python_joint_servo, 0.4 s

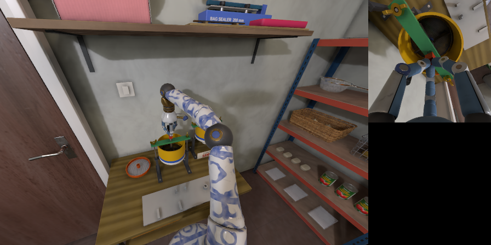R joints 29 49 73 56 -47 99 -92, 606 12 1181, 3 0 -100, -45 89 -1, 4, tips 0 -7 147, 11 7 147, -7 6 147. Torso joints 576. Base. Camera 22 122 1622, 80 -27 -53, -32 -95 0
arm.servo_j([0.506, 0.855, 1.269, 0.980, -0.828, 1.728, -1.610])
arm.gripper.move(0.004)
arm.move_thumb(0.000, -0.007, 0.147)
arm.move_index(0.011, 0.007, 0.147)
arm.move_middle(-0.007, 0.006, 0.147)
torso.move(0.576)
base.move(0.000, 0.000, 0.000)

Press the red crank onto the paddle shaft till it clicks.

arm.servo_j([0.488, 0.855, 1.260, 0.947, -0.821, 1.759, -1.621])
arm.gripper.move(0.030)
arm.move_thumb(0.000, -0.027, 0.145)
arm.move_index(0.020, 0.011, 0.147)
arm.move_middle(-0.023, 0.012, 0.146)
torso.move(0.575)
